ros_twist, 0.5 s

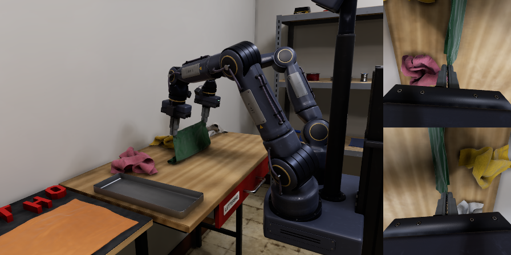R 541 -126 937, 18 1 -98, 98 2 18, 2. L 539 126 937, 18 1 -98, -98 -2 -18, 2. Base. Camera -106 1013 1219, 52 -82 -24, -85 -53 -3

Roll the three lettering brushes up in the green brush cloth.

right_twist: {linear: {x: -0.012, y: 0.000, z: 0.063}, angular: {x: 0.00, y: -0.13, z: 0.00}}
right_gripper: {position: 0.003}
left_twist: {linear: {x: -0.011, y: -0.001, z: 0.062}, angular: {x: 0.00, y: -0.13, z: 0.00}}
left_gripper: {position: 0.003}
cmd_vel: {linear: {x: 0.000, y: 0.000}, angular: {z: 0.000}}
